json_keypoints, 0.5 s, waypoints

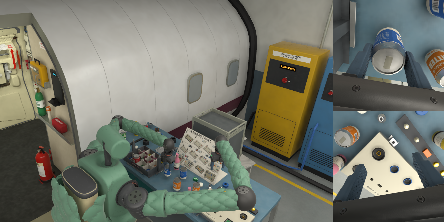R 738 -291 240, 0 1 -100, 87 -49 0, 76. L 611 60 101, 0 0 -100, -1 -100 0, 51. Base. Camera -604 -1103 1447, 63 62 -46, 71 -70 3
{"right": {"points": [738.0, -291.4, 359.8, 696.1, -267.1, 239.9, 779.8, -314.4, 239.7]}, "left": {"points": [610.9, 59.8, 221.3, 610.3, 24.4, 101.2, 610.8, 95.8, 101.4]}, "base": [0.0, 0.0, 0.000]}

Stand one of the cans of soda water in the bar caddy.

{"right": {"points": [737.2, -291.0, 360.4, 695.4, -266.8, 240.5, 779.1, -314.0, 240.3]}, "left": {"points": [563.8, 127.6, 307.2, 559.4, 96.5, 187.1, 568.7, 159.3, 187.3]}}
